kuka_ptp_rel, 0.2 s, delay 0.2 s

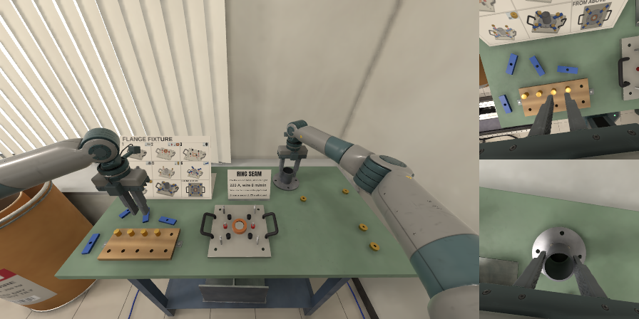R joints 80 24 -79 55 -102 91 -151, 782 -249 201, -1 0 -100, 0 -100 0, 60. L joints 81 64 -75 124 91 -98 59, 487 341 296, 0 0 -100, 0 -100 0, 25. Torso joints 715. Base. Head 0 35. Camera 146 1 756, 81 0 -58, 0 -100 0

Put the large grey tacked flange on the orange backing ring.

R: PTP_REL {A1 1.80, A2 2.59, A3 0.70, A4 6.37, A5 1.49, A6 3.05, A7 3.74}
R: GRIP(49.8)
L: PTP_REL {A1 0.00, A2 -0.06, A3 -0.01, A4 -0.05, A5 -0.01, A6 -0.02, A7 0.00}
